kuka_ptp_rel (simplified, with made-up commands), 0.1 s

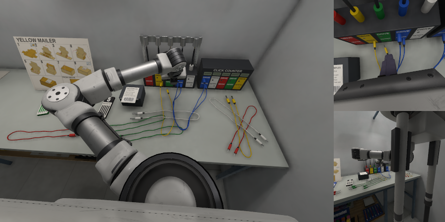R joints -60 94 86 119 112 79 110, 773 10 129, 50 5 -86, 12 -99 2, 0. Torso joints 602. Base. Head 4 54. Camera 243 5 584, 59 4 -81, 6 -100 0

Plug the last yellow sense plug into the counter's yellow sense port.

PTP_REL {A1 0.71, A2 -0.17, A3 0.85, A4 -1.28, A5 0.93, A6 0.42, A7 -2.01}
GRIP(20.0)
